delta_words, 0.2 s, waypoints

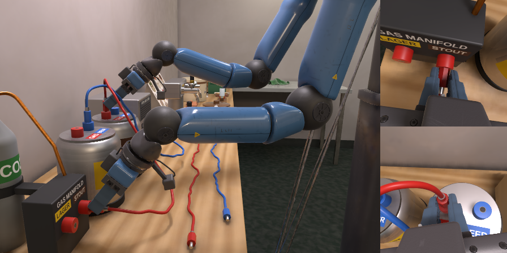R -243 170 956, -75 65 -11, -15 0 99, 18. L -193 325 617, -63 78 6, 11 1 99, 18. Base. Camera 410, 0 25 97, 100 0 0

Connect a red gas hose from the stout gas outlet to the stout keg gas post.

R right 7 down 18 away 2 tipaway 1 tipright 2 close 18 L left 7 up 7 tipleft 1 close 18 B500500500
